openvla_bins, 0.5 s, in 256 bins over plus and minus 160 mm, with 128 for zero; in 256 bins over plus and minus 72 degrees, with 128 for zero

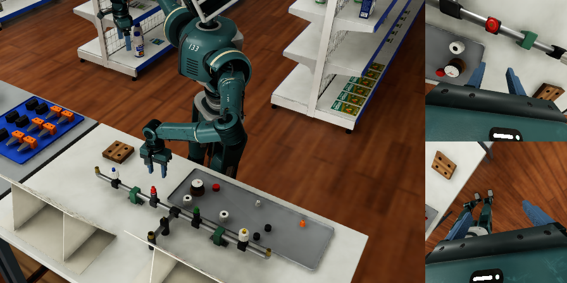R -390 -442 1913, -1 76 65, -44 -59 68, 110. L -211 118 1653, -1 76 65, -91 -28 31, 46. Base. Camera 2127, 1 -76 -65

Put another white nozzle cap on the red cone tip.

128 128 128 128 128 128 255 199 174 132 129 105 109 107 128 128 128
